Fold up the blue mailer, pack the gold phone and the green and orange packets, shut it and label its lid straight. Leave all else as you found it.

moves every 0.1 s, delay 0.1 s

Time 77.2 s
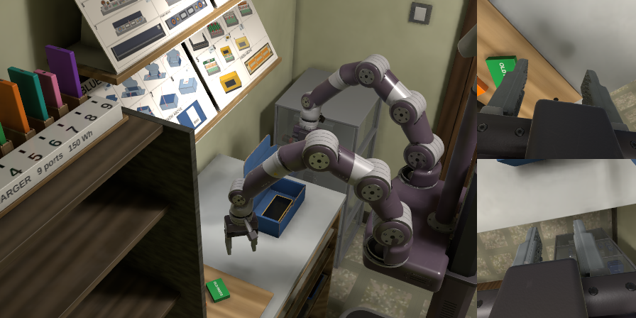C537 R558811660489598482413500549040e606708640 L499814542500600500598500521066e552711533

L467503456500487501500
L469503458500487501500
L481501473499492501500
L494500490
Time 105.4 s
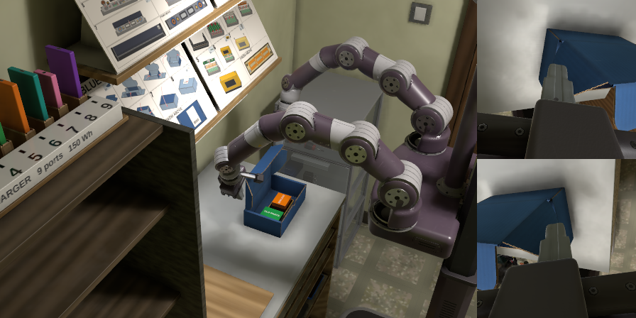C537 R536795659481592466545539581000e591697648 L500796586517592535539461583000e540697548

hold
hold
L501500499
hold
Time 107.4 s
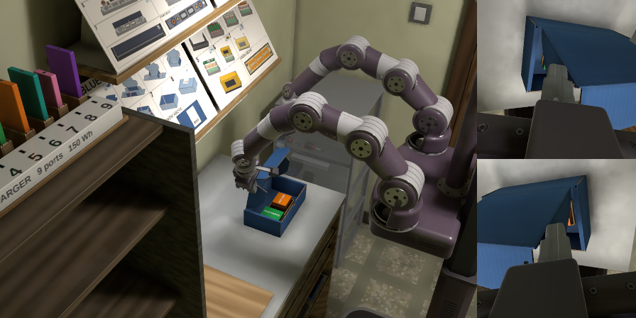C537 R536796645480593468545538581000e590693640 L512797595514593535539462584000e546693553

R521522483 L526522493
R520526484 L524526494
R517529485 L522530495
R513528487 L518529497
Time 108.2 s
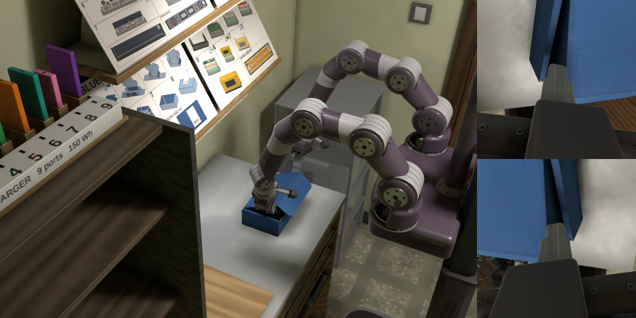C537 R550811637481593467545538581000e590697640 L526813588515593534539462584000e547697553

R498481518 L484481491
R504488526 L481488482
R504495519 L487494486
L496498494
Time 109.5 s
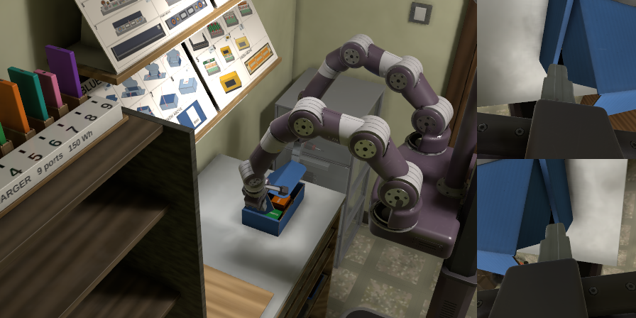C537 R549804646481592466545539581000e593693645 L519805583517592535539461583000e545694548

hold
R503478502508487503500 L500518510494502503500
R504460503516474505540 L500535519489504506500
R500465494516465504540 L501535517491504505500
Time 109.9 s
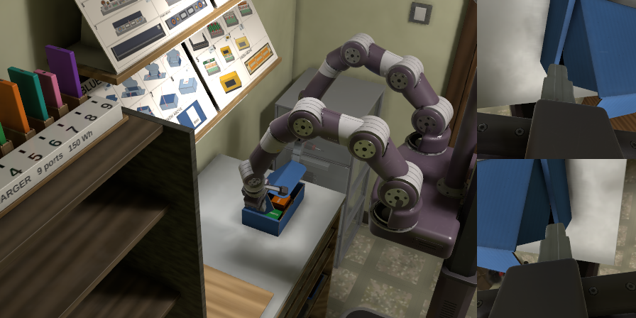C537 R550801647482593469538536585000e595690643 L518808584516594532541465584000e545696550

R495480481514459501540 L502527510496502503500
R490489473513457500536 L501521504
R488494470512457499500 L501518500
R489497469511458499500 L500511499
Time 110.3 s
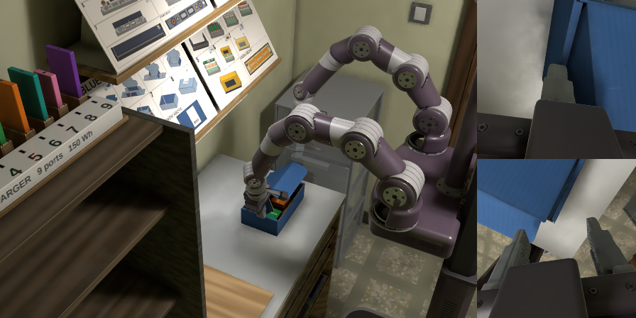C537 R548791640492598483482515597076e595682632 L519821589513596523546474585000e543706558

R488498469510459499500
R484500467507461499500
R483505465504466497500
R483516467501475497500
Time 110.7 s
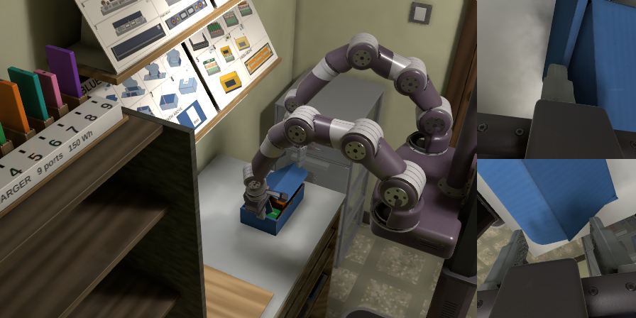C537 R543790626500600496428503569076e590683619 L519822590513596524545473585000e543707558

R484524472499483497500
R489522484499492500500
R495516495501498503497
R497514501501501505500
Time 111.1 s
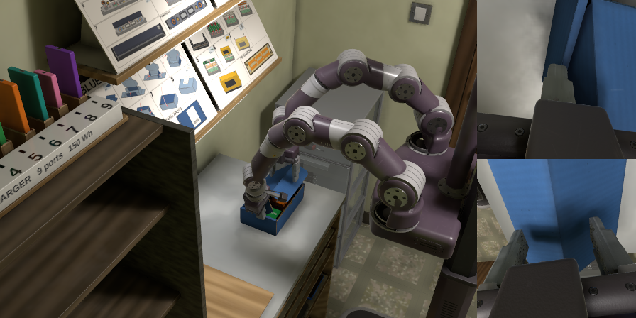C537 R537798615505600498411506546076e583692613 L519822590513596524545472585000e543707558

R496515502501501505495
R496516502502501503500
R495514503502500503490
R494512503502500504500
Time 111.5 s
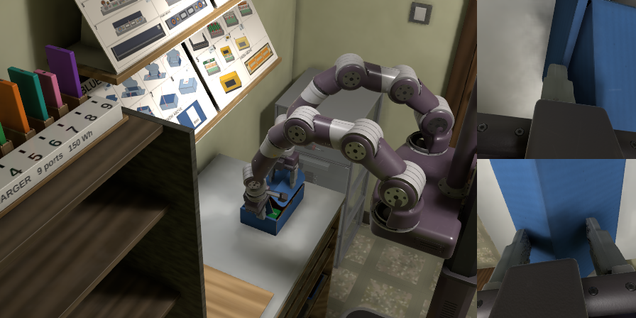C537 R536804615500600499411500546068e581695612 L519822590513596524545473585000e543707558

R494510503502500504500
R497508501503500506500
R500507500504500508500
R502507499504500508500
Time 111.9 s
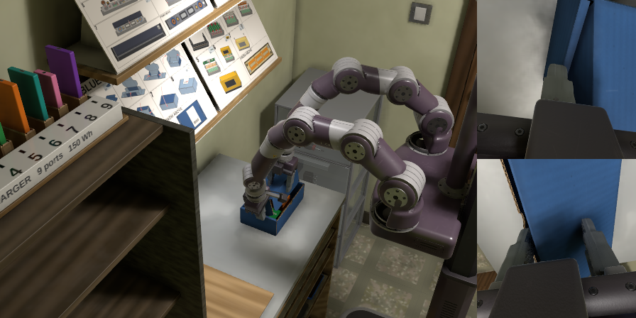C537 R534809616494600503412493546059e580697612 L518822589513596524545473585000e543707558

R503508498503500507500
R504508498502500504500
R505508497500500500504
R506509497498500495500
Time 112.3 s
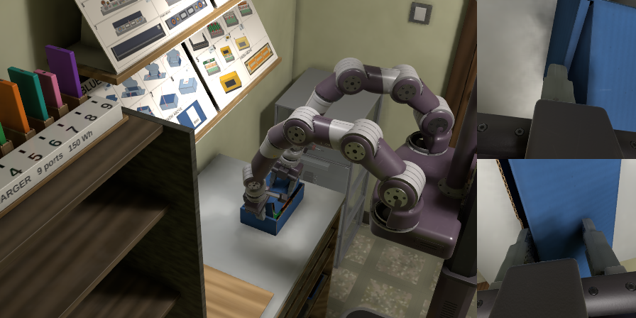C537 R535812616484598508413482546059e582697610 L518822589513596524545473585000e543707558

R506509498496500492508
R508510497494499488500
R509510496493499486504
R508510496493500487500
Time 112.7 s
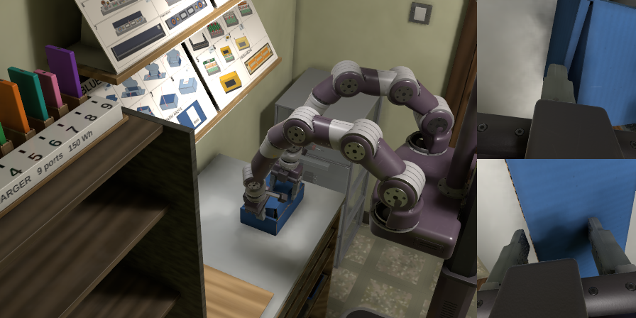C537 R537815614493600503412493546073e579700611 L518822589513596524545473585000e543707558

R505510498494500489500
R503509499495500491500
R503507499496500493500
R502505500498500495500
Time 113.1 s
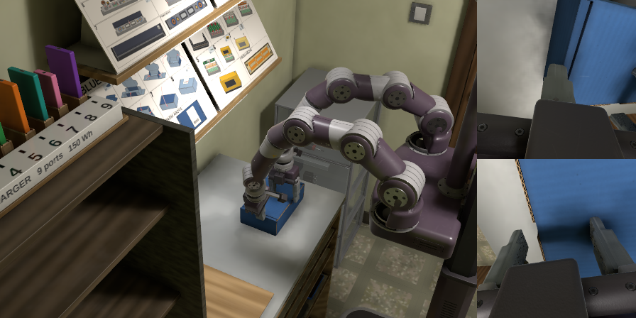C537 R539819613509599495412511546077e576707613 L518822589513596524545473585000e543707558

hold
hold
R506489500499500499460 L501498498
R506473502500500501460 L500486495
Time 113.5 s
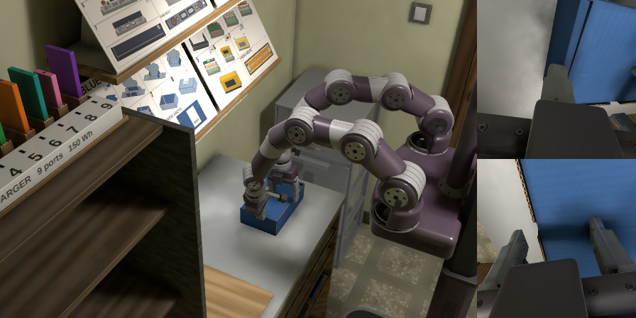C537 R539819613512599494412513546076e575708613 L518822589513596524545473585000e543707558

R494464510502501505471 L500473485
R483464518504501507500 L501466476
R477466523505500508500 L502477482
R476470523505500509500
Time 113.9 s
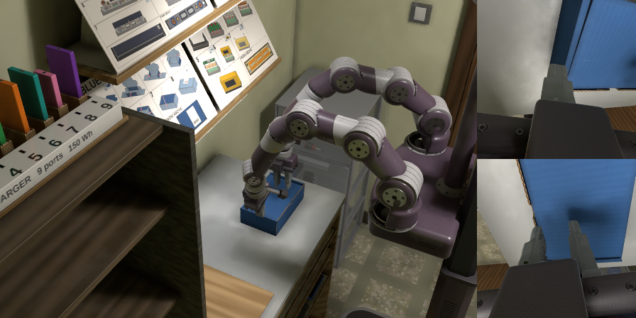C537 R536806618505600497412506547030e580697615 L518813584512596524546473585000e545698553

R485483515503500505500
R495494506
hold
R502499499
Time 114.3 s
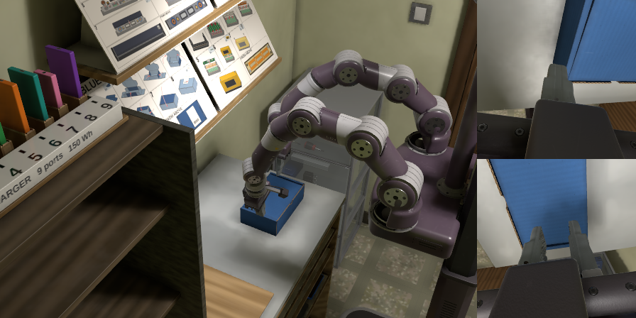C537 R529798624497600501412497547030e582694617 L518811582512596523546474585000e545696552

hold
hold
L500500499499499500500
L499503495498496502500
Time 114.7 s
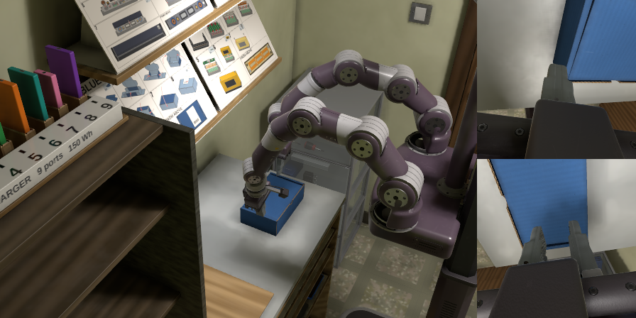C537 R529798624497600501412497547030e582694616 L518811582512596523546474585000e546696552

L496507488496490504500
L492511480493483506500
L489513473492477509500
L487513468493472513500
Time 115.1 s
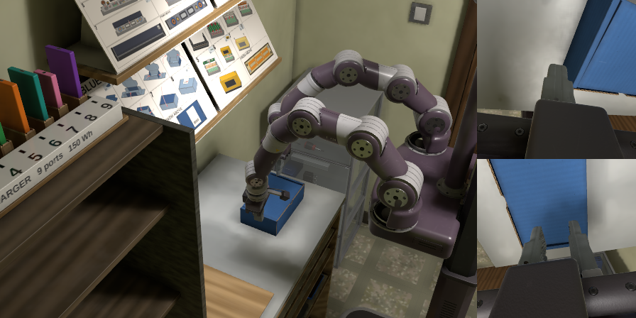C537 R529798624497600501412497547030e582694616 L515814577504598518533481592000e545696552

L485511465496467516500
Re499502500 L486506465500465519500e494499496
Re499503500 L488500468504465520500e494498497
L492493474510466521500
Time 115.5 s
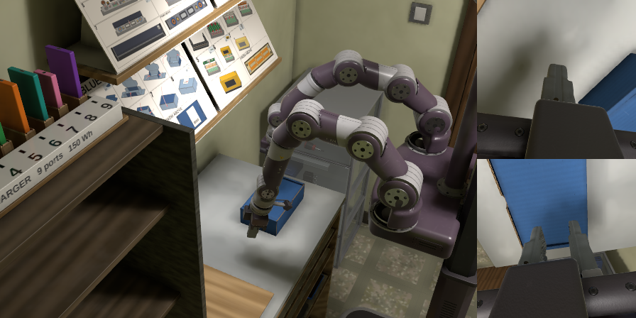C537 R529798624497600501412497547030e582694616 L509818562476597508490490599000e544696549

R501499500500500501500 L494487480516467521500
L498481488521471519500
L502477495524476516500
L504476500526479513500
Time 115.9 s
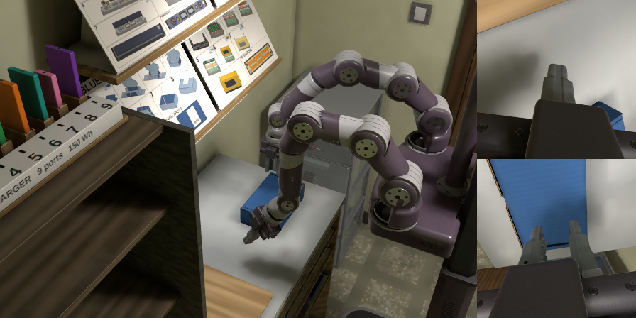C537 R529798624497600501412496547030e582694616 L506813554446584509453461579000e545696546

L506477503525483511500
L506479504522488508500
L506483503517492505500
L504489502510495503500
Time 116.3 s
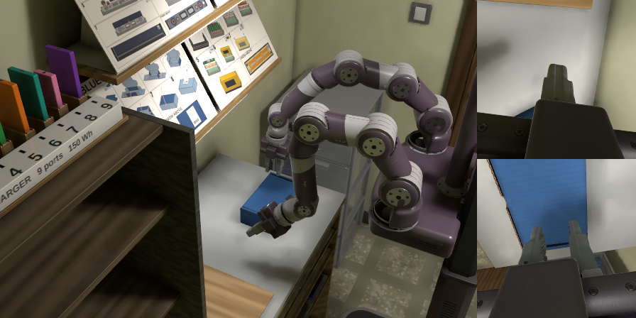C537 R529798624497600501412496547030e582694616 L508804555430568521445430545000e548695543

hold
hold
L501499500501500500500
Le469504510
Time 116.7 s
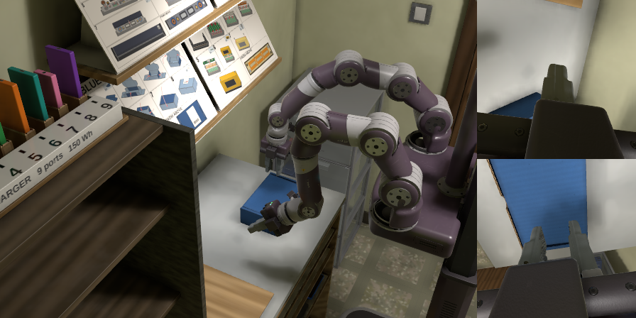C537 R529798624497600501412496547030e582694616 L509801555427565523445425536000e549694542

hold
hold
L483504489498498507530
L465509476497495513500
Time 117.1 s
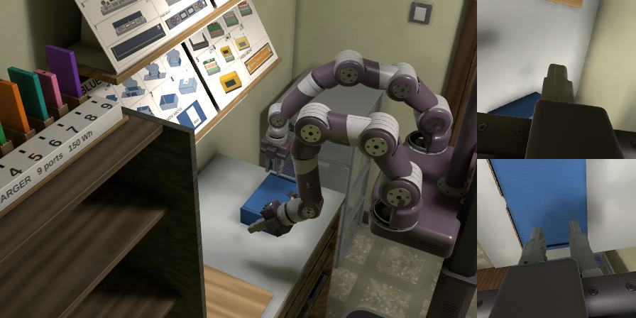C537 R529798624497600501412496547030e582694616 L509801555427565524445425535000e549694542

L459512471496494514500
L458511470496494514500
L459511470496494515500
L461511471498496515500
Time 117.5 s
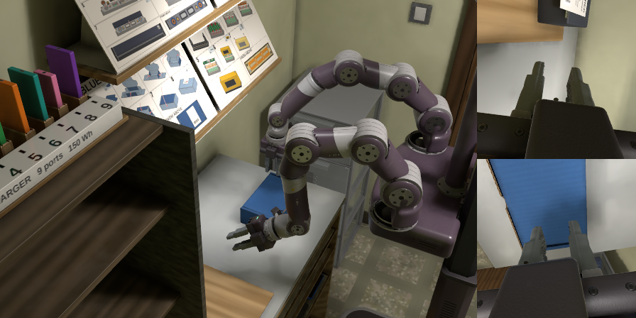C537 R529798624497600501412496547030e582694616 L491806544415550515457417536030e541708535

L463512472508504513500
L467513472518513511500
L470515470524519511500
L476515472525521509500
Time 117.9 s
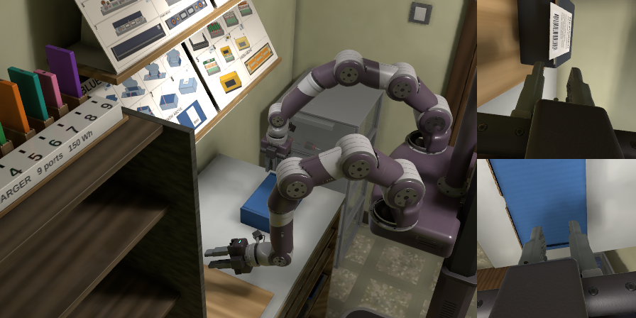C537 R529798624496600501412496547030e582694616 L475812532408530524476407527030e536726518

L489510482515514505500
L500503493505506502500
hold
L502498502500500500500
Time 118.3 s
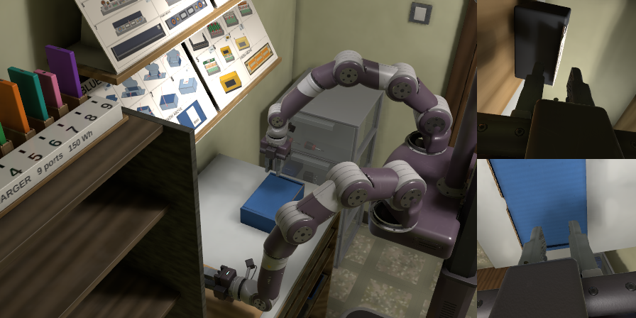C537 R528798624497600501412496547030e582694617 L468817524413513548489401507030e537742502

L498499502
L488498507
L478497513
L478497514500499499500
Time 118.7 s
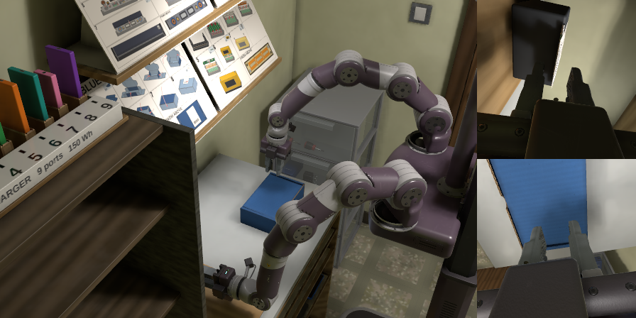C537 R529798624497600501412496547030e582694616 L466817526413513548489401507030e536743503

L485498511
L493497505
R502499500 L499498501
hold
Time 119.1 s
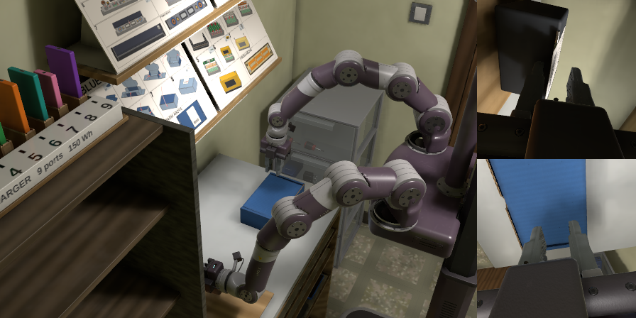C537 R529798624497600501412496547030e582694616 L458817530413514547487401507030e534744508

L501499500500500500470
hold
L501498501
hold
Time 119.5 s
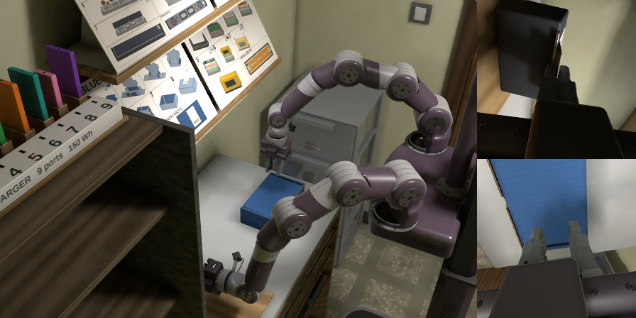C537 R529798624497600501412496547030e582694616 L458817530413515547487401507000e534744508

hold
hold
hold
hold
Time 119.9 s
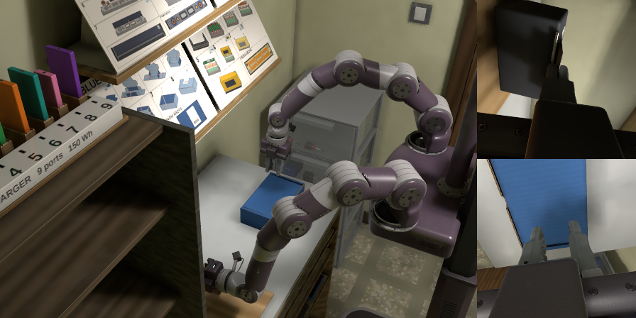C537 R529798624497600501412496547030e582694617 L458816530413514547487401507000e534744508

hold
L512482500
L525467500
L538472506
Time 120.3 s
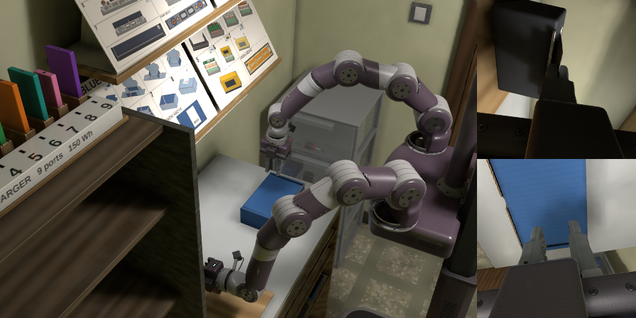C537 R528798624497600501412497547030e582694617 L459814530413515547487401507000e534740508

L546486515500500500500
L548494519500499500500
L547496519500499500500
L548496519500500499500
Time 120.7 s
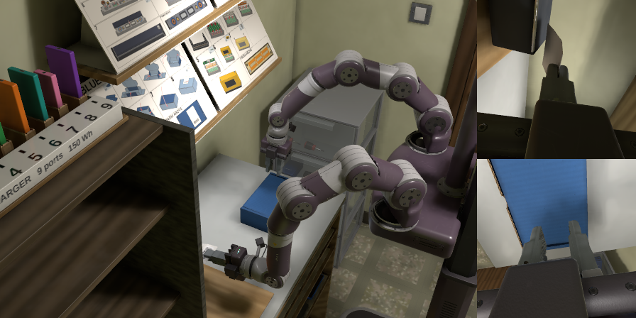C537 R529798624497600501412496547030e582694617 L478806535412515546486401507000e537728509

L549495520
L547495522500500500500
L545496527500499500500
L540497534500500500500
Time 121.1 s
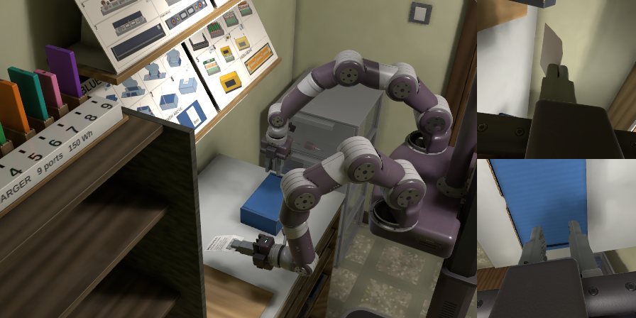C537 R529798624497600501412496547030e582694616 L498804543412517545484402508000e540726515

L536498539500501500500
L531499544500502500500
L528499546
L528499547500501500500
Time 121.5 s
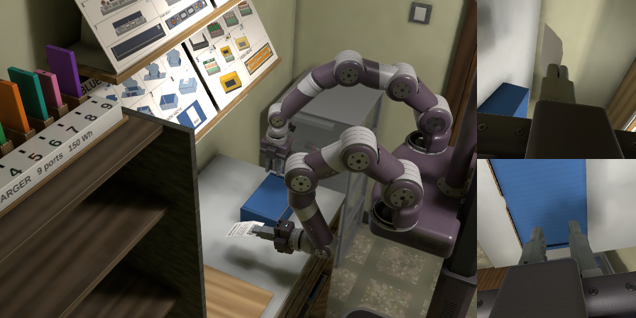C537 R529798624497600501412496547030e582694616 L513804559413519545484402508000e543727537

L528499546500501499500
L527499546500501499500
L527499546500501499500
L527499546
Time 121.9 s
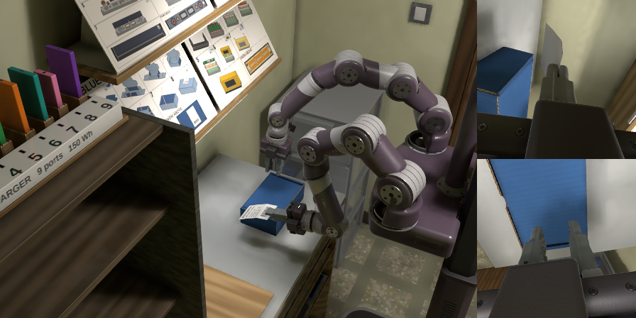C537 R529798624497600501412496547030e582694616 L524804579414520547483402509000e557727567

L526499546499501499500
L525500546499502499500
L524500546
L522501546499501498500
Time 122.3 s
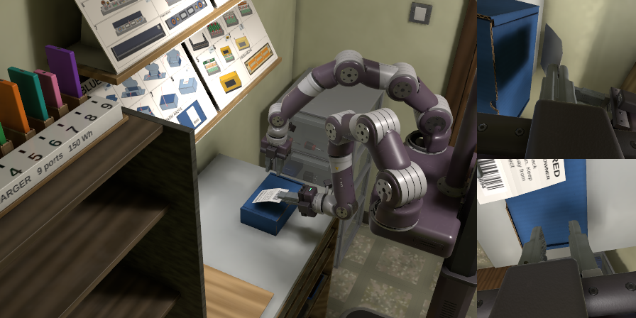C537 R529798624497600501412496547030e582694616 L534804599415521548482402510000e579724584

L519502543
L512501527
L505499509500500499500
hold
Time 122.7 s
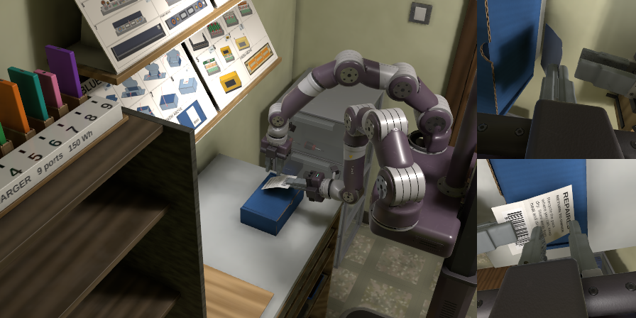C537 R529798624497600501412496547030e582694616 L542805616415522548481402511000e591723591

hold
hold
hold
L500499499
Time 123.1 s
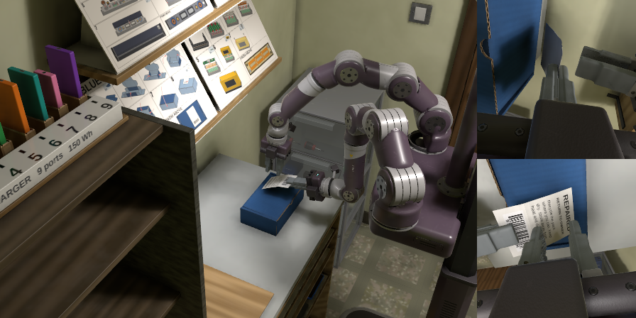C537 R529798624497600501412496547030e582694616 L542805616415523548480403511000e591722591

L499499499
hold
hold
hold
L493505499
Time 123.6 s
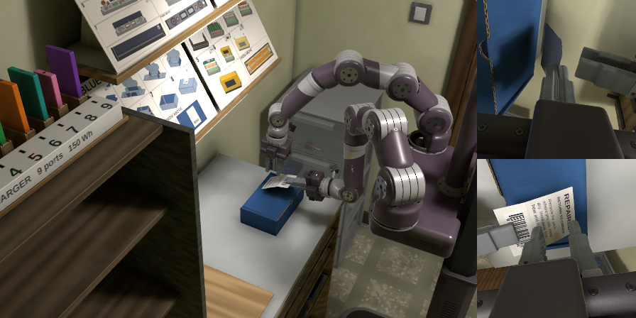C537 R529798624497600501412496547030e582694616 L541805616415523548480403511000e591722591

R500502500500500500482 L486511498
R495519502 L490515498499500499500
R490536504500501500500 L498516498498500496500
R488543505501502500500 L503518497496500493500
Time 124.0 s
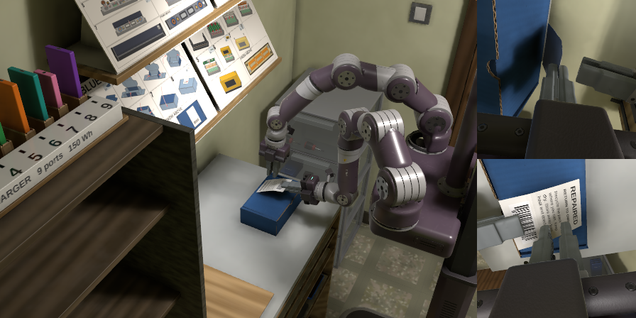C537 R527804625497600501412497547012e580697617 L537810616416524548479403512000e587726590

R488542504 L506519497495501491500
R493531502 L505512498496501493500
R498518500
R500508499
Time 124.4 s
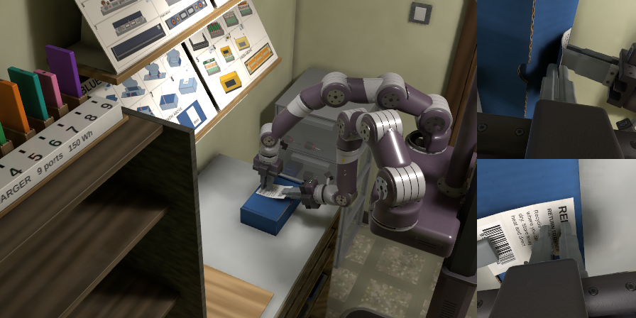C537 R523819627498600502412497548012e575713618 L539816615419535547470406518000e586727590

R501503499
R501496499
R501489499499501501518 L501499498500500500510
R500489499
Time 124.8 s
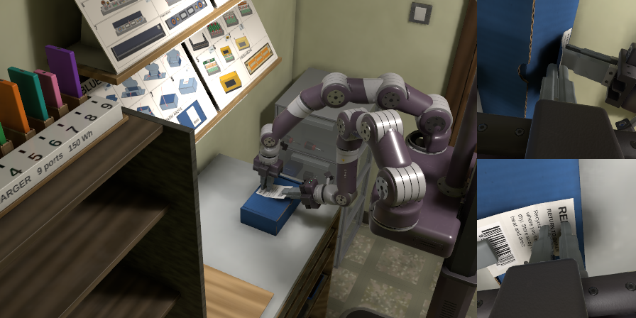C537 R523819627497600502412497548012e574714618 L539816615419536546469407518001e586726590

R501495500500500500500
hold
R502498499 L502499499500500499500
R508495495 L512494493499505498500
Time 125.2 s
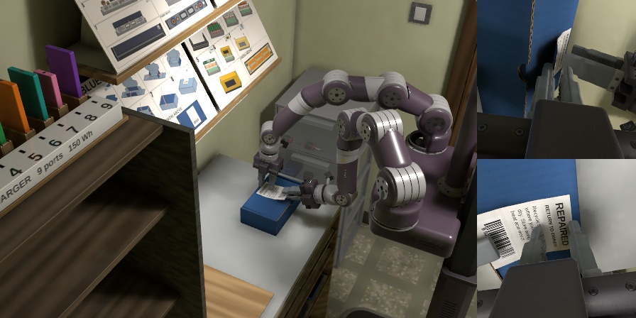C537 R523817627497600501413496549030e575711618 L539816615419536546469407518010e586726590

R517494490 L520488485498510497500
R529499483 L513484472497515497500
R535505480 L501484460496520497500
R523509486 L496485454496522496500
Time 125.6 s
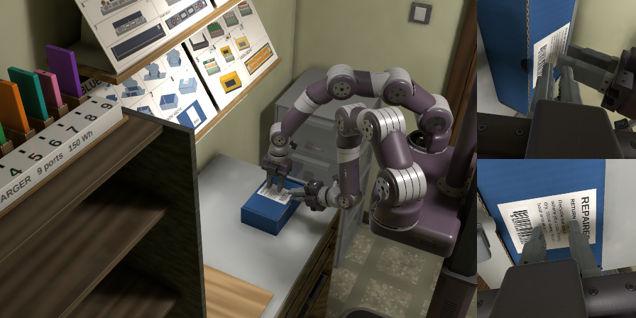C537 R532816622496600502413496549030e577706616 L544811606430542558469409528010e583720586

R507510495 L496486456497521496500
R501510499 L499490473499514498500
R501508500
R502504500 L502498500
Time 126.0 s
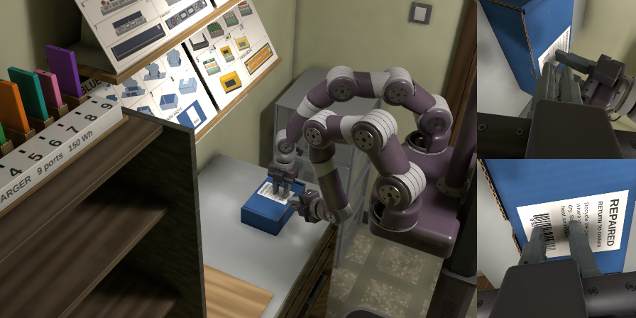C537 R536820619497600502413496549030e578706614 L543807592447547571472412538010e559713565

hold
hold
hold
hold
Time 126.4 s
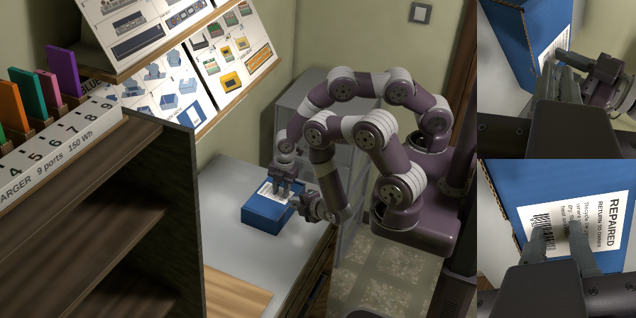C537 R536820619497600502413496549030e578706614 L544806592448547571472412538010e558714564

hold
L501499501
hold
hold
hold
